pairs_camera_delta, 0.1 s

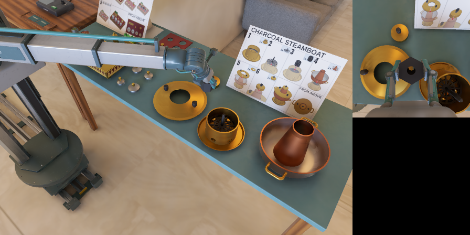R 135 -150 1122, 31 21 93, 83 42 -37, 47. Base. Camera 936, -3 -63 -78

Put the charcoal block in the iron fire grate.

position x=+23 y=+41 z=-58 rotation rx=+0.0 ry=+0.2 rz=+0.3 grip=-17
